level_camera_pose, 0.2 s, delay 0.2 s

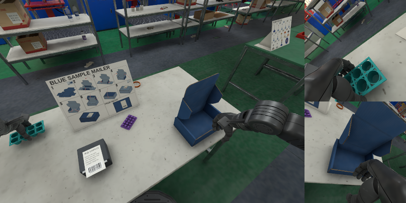R 285 483 270, 2 99 -17, -9 17 98, 46, tips 15 16 124, 21 78 125, 4 78 126, -12 78 122, -27 79 109. L -655 602 346, 0 100 0, 56 0 -83, 69, tips 16 -5 126, 21 -90 126, 4 -88 125, -13 -89 121, -27 -90 109. Base. Head 0 46. Camera 1445, 0 72 69, 100 0 0
R571621318502599483491517598046t500500500i500500500m500500500r500500500l500500500 L336651336500600500556500417069t500500500i500500500m500500500r500500500l500500500 B500500500 E500500

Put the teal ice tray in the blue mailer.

Rt501500500i500501500 L342631332500600500551500414049t500489500i500508500m500506499r500505500l500503500
